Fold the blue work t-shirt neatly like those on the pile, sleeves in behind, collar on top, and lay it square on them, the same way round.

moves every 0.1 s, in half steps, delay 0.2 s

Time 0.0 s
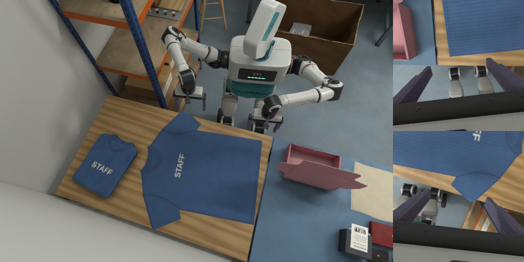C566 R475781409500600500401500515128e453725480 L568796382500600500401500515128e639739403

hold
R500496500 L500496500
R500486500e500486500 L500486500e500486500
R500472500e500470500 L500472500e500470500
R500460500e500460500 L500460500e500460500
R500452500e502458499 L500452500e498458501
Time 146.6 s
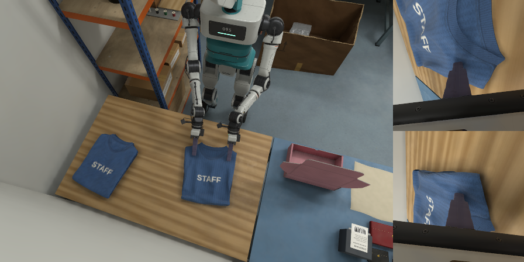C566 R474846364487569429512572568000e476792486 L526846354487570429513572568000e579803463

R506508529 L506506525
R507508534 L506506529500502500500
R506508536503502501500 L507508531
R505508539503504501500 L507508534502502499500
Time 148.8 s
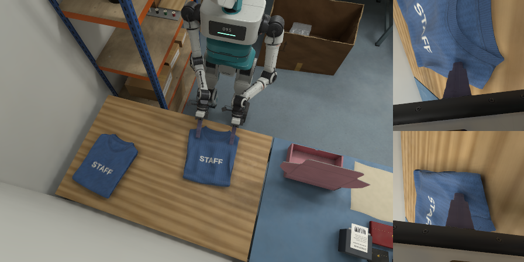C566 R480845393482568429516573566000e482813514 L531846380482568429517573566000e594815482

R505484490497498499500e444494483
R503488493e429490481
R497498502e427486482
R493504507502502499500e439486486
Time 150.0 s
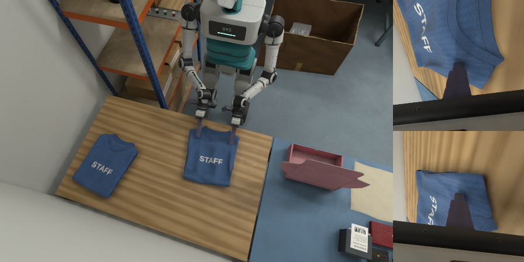C566 R480844393482568429516573566000e463809509 L531846380482568429517573566000e594815482

R500512500
R500510500 L501508502
R500510500 L500510500
hold
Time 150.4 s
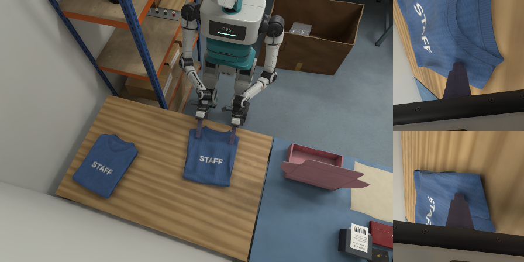C566 R480846393482568429516574566000e463810509 L531846380482568429517573566000e594815482

hold
R500508504
R503510508502502499500 L501510502502504499500
R502510511502504499500 L501508502
R503510512503506501500 L500508500503504501500
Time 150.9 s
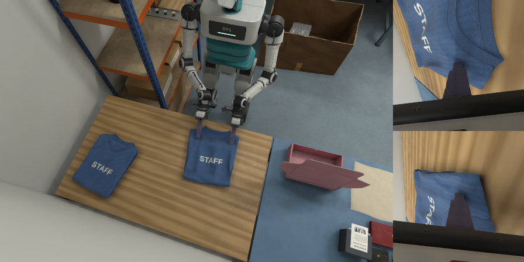C566 R480846393482567428516574565000e463810510 L531846380482568429517573566000e594815482

R501510513 L498508501502506499500
R502510515503504498500 L498508501502506499500
R500510512503504498500
L500510500
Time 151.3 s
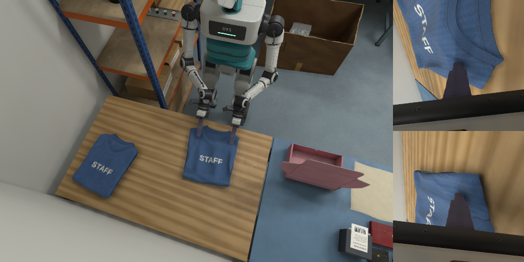C566 R481846395479567429518574565000e465811511 L531846380479568430519573565000e595814482

hold
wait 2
B499500500
B498500500
B497500500
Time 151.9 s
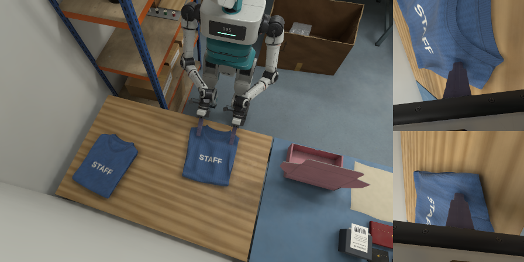C566 R481846396479567429520574564000e465811512 L531846380478568430520573565000e596814481

R500510504 B495500500
B494500500
B493500500
B492500500
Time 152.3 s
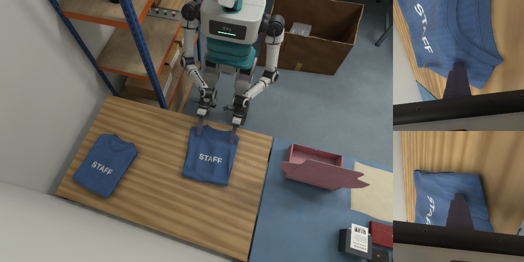C566 R481846397479567429520574564000e465811513 L532846381478568430520573565000e596814483

B491500500
B490500500
B490500500
B490500500
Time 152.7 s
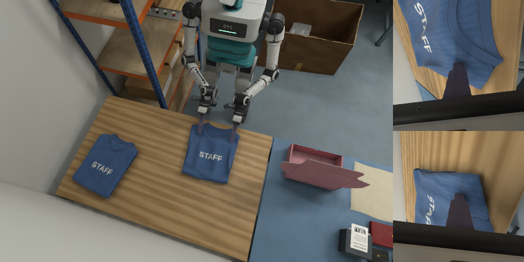C566 R482846401479567429520574564000e467811516 L533846385478568430520574565000e597814486

L502510503 B490500500
B490500500
B490500500
B491500500
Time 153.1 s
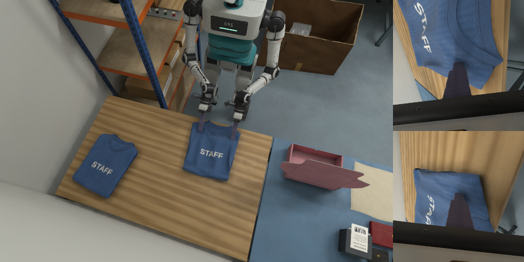C566 R484846405479567429520574564000e468811521 L534846389478568430520574565000e599814490

B491500500
B492500500
B493500500
B495500500
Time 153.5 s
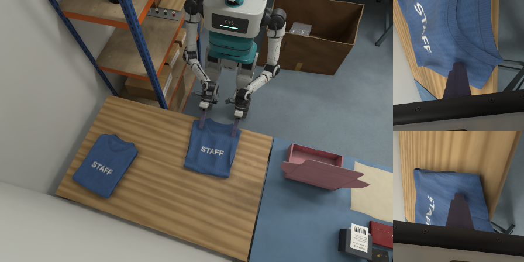C566 R485846409479567429520574564000e469811525 L535846393478568430520574565000e600814494

B496500500
B497500500
hold
hold
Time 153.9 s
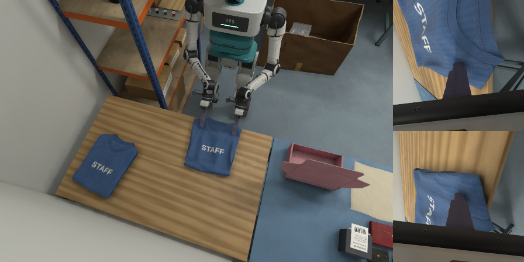C566 R486846411479567429520574564000e470811527 L536846395478568430520574565000e601814497

B498500500
B496500500
B494500500
B493500500
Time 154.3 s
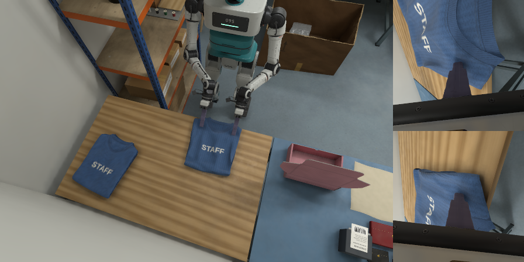C566 R486846412479567429520574564000e470811528 L536846396478568430520574565000e601814497

B491500500
B490500500
B490500500
B491500500
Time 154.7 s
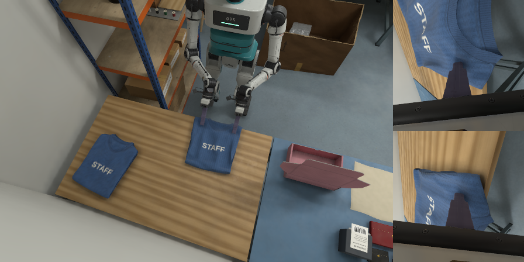C566 R487846415479567429520574564000e471811531 L537846399478568430520574565000e602814500

B492500500
B493500500
B494500500
B495500500
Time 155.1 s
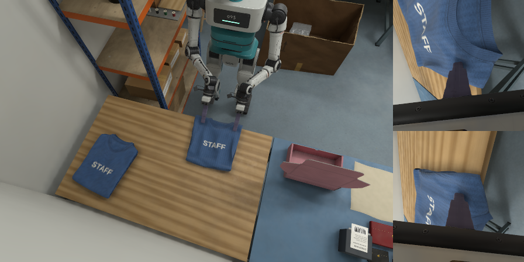C566 R488846419479567429520574564000e472811535 L538846403478568430520574565000e603814504

hold
hold
hold
hold
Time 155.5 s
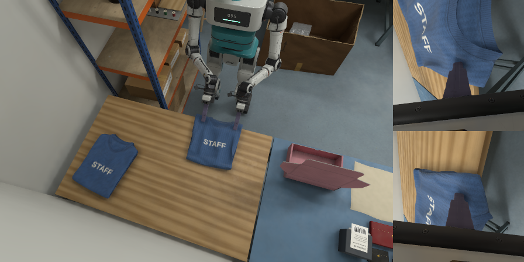C566 R489846421479567429520574564000e473811537 L539846405478568430520574565000e604814506

R500502500500500500500 L500502500500500500500
hold
hold
hold
hold
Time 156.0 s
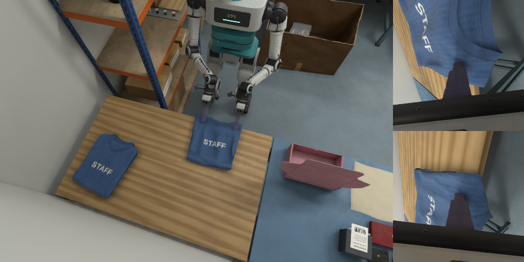C566 R489846421479567429520574564000e473811537 L539846405478567430519574565000e604814506

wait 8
R500504504 L502506503
R503506508 L503508508
R504506510 L504508510
R503506512 L505508511
R503506512 L505508511
R503506508 L504510510
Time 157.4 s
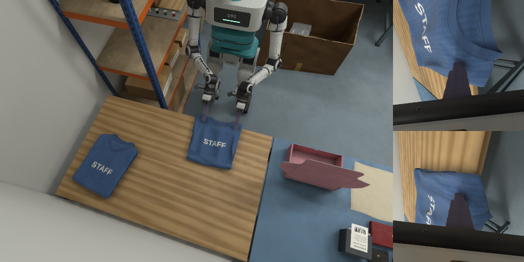C566 R489846422479567429520574564000e473812538 L539846406478567429519574564000e604815507

R500508504
hold
hold
R500496504504502500510 L503496505505502497510
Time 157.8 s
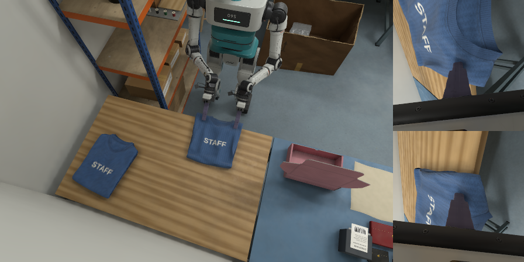C566 R490846423479567429520575564000e473812539 L540846407478567429519574564000e605815508

R501482509506504499522 L504484510505502497522
R501468513500502500500 L506472513500502500500
R504462518494500501540 L507464519494502501540
R509472530490500504540 L509470530489500502521
